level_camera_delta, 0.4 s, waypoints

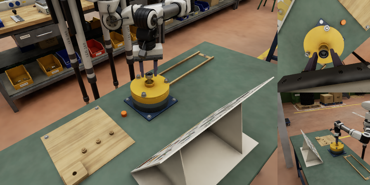R 8 438 661, 1 100 0, -100 1 -1, 42. Base. Camera 591, -5 63 78, 100 8 0

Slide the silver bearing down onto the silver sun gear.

R500486500500500500500 B500500500
